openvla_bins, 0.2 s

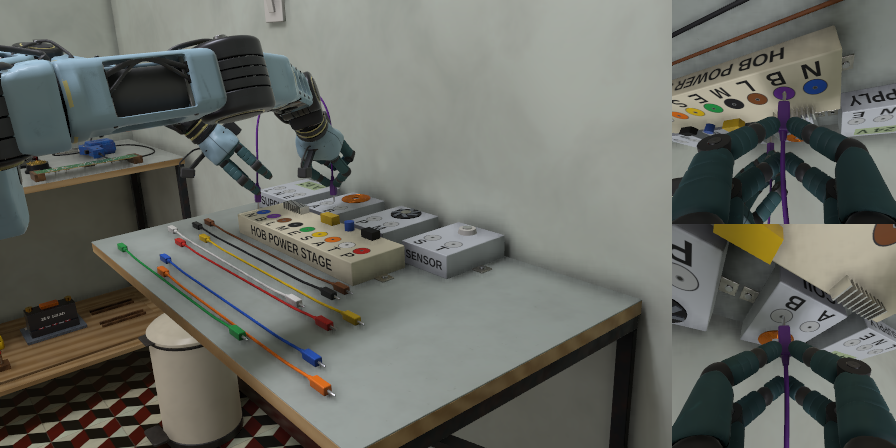R -3 -97 1243, 28 52 81, -93 -7 37, 4, tips 19 -9 129, 19 11 130, -19 5 128, -19 -5 128. L -146 -83 1228, 69 63 37, -26 -27 93, 4, tips 19 10 129, 19 -11 130, -19 -5 127, -19 5 127. Base. Camera 1199, -7 -95 -30

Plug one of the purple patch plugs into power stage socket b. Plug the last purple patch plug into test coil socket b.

133 127 139 132 131 131 0 128 128 128 128 128 128 128 128 128 128 128 128 138 130 132 127 129 122 0 128 128 128 128 128 128 128 128 128 128 128 128 128 128 128
